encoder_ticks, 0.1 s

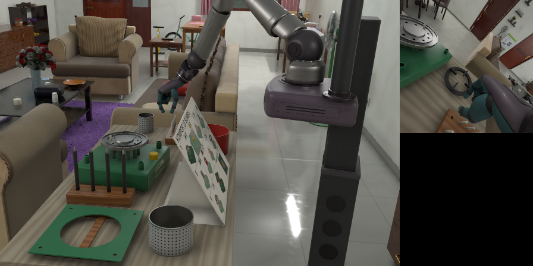R joints 27 57 -1 92 -95 -26 57, 589 -172 159, 1 -1 -100, 95 31 1, 9, tips 15 29 125, 15 64 125, 6 43 74, -10 40 66, -21 39 59. Torso joints 859. Base. Camera -37 1343 666, 29 -89 -35, -95 -31 3
2351,2696,2034,3091,967,1747,2696,9,15,29,125,15,64,125,6,43,74,-10,40,66,-21,39,59,859,0,0,2048

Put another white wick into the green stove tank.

2404,2745,1993,3039,853,1619,2659,9,15,30,125,15,64,126,6,43,74,-10,40,66,-21,39,58,859,0,0,2048
